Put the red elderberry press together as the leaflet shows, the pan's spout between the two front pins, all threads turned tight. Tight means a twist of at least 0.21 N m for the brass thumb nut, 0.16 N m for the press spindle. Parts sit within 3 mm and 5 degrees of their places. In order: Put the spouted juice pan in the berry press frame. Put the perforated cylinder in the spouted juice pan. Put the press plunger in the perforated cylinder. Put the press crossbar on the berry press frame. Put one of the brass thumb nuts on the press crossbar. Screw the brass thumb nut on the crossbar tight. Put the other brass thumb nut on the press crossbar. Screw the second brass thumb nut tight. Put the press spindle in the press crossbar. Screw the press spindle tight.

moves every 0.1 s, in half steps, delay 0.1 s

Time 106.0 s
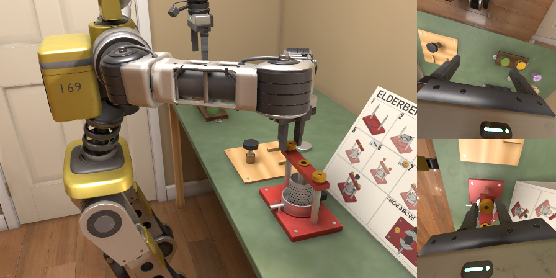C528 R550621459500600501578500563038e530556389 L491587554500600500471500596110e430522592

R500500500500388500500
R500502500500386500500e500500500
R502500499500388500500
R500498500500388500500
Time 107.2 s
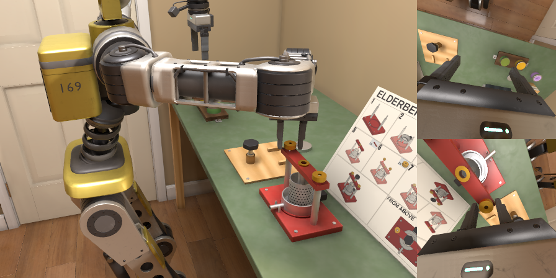C528 R550621459500600500400500499038e530556389 L491587554500600500471500596110e430522592

R500500500500386500500
R500500500500386500500
R500500500501388497500
R500500500502388499500e498500496
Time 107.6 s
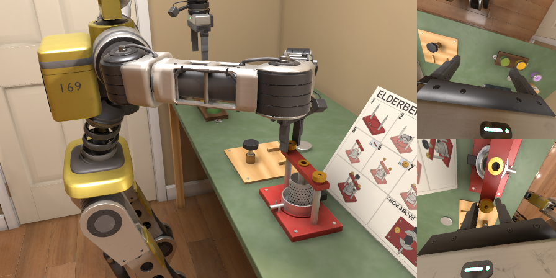C528 R550621458499600500433500426038e530557390 L491587554500600500471500596110e430522592

R500500500500388500500
R500500500500388500500
R500500500499388498500e499500498
R500500500499388498500
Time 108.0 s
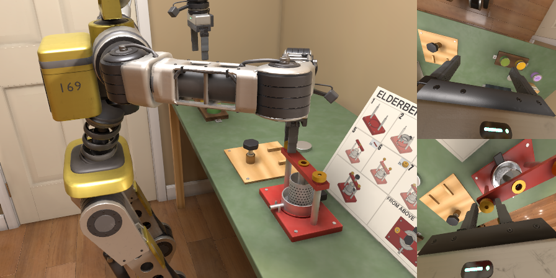C528 R550621459500600500509500400038e530557389 L491587554500600500471500596110e430522592

R500500500500388500500e499496498
R500500500500388500500
R500500500500412500500
R500500500500456500500
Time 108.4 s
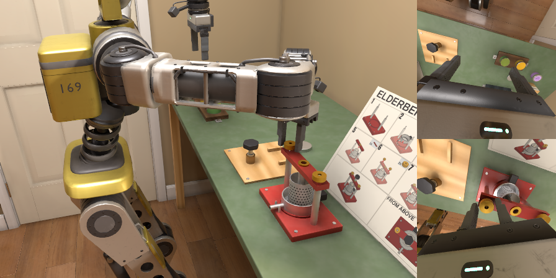C528 R550621458500600500584500446038e530557389 L491587554500600500471500596110e430522592

hold
hold
R500500500500500500462
hold
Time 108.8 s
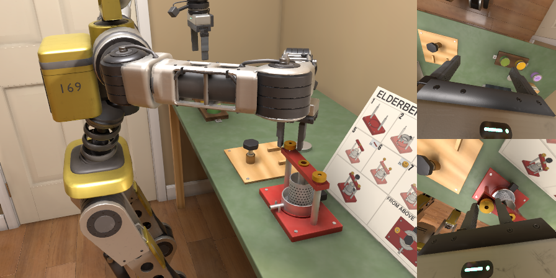C528 R550621458500600500589500455038e530557389 L491587554500600500471500596110e430522592

hold
hold
R500500500500526500500
R500500500500568500500e500496500
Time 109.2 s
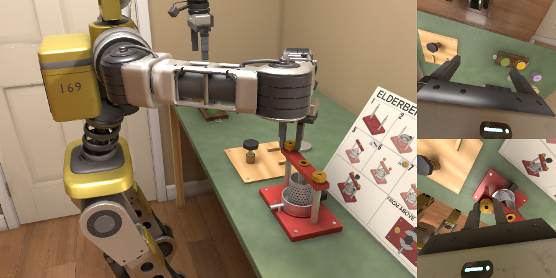C528 R550621458500600500589500455028e530557389 L491587554500600500471500596110e430522592

R500500500500600500500
R500500500500610500500
R500500500501612502500e499500498
R500500500501612502500
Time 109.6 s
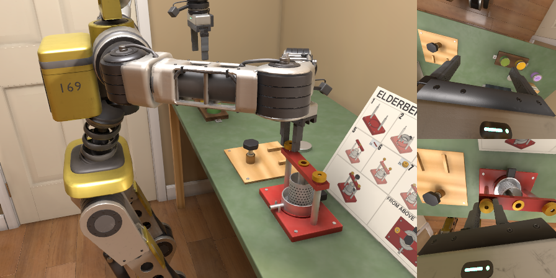C528 R550621458500600500546500411028e530557389 L491587554500600500471500596110e430522592

R500500500500612500500e499496498
R500500500500612500500
R500500500500612500500
R500500500500614500500e499498498
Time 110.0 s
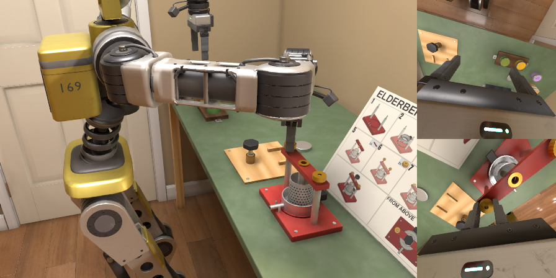C528 R550621458500600500466500406028e530557389 L491587554500600500471500596110e430522592

R500500500500614500500
R500500500500612500500
R500500500501612502500e499498498
R500500500500612500500
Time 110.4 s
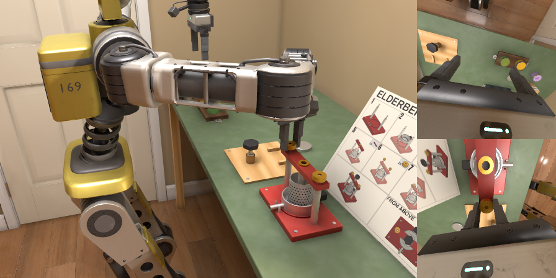C528 R550621458500600500408500461028e530557389 L491587554500600500471500596110e430522592

R500500500500612500500
R500500500501612502500e500498500
R500500500501612502500
R500500500501612502500
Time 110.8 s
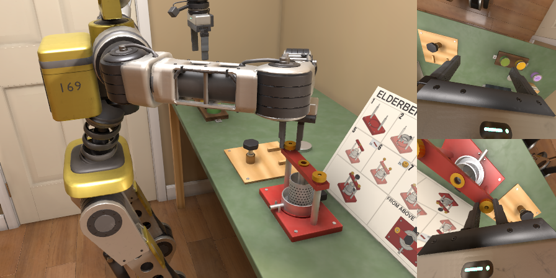C528 R550621458500600500413500550028e530556389 L491587554500600500471500596110e431522592

R500500500501612502500e500498500
R500500500501612502500 Le497506499
R500500500501614502500e499498498
R500500500500614500500
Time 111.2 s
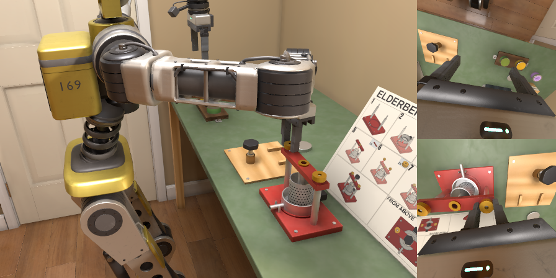C528 R550621458500600500467500595028e530556389 L491587554500600500471500596110e430522592

R500500500500612500500e499496498
R500500500500612500500
R500500500500612500500e499498498
R500500500500612500500
